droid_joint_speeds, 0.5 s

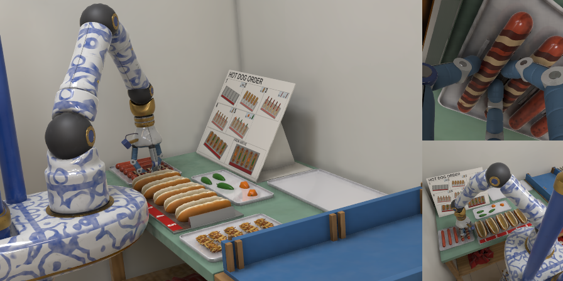R joints -49 39 1 101 -2 40 -37, 372 358 18, 1 -2 -100, 3 100 -2, 21, tips 0 -22 145, 12 11 144, -13 11 143. Torso joints 547. Base. Camera -301 -1544 609, 41 88 -24, 89 -44 -9

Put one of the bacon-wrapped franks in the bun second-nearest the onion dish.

[0.05, -0.24, 0.01, 0.05, 0.00, 0.19, -0.04, 0.98, 0.000, 0.007, -0.001, -0.006, -0.005, -0.003, 0.007, -0.004, -0.002, 0.000, 0.000, 0.000, 0.000]
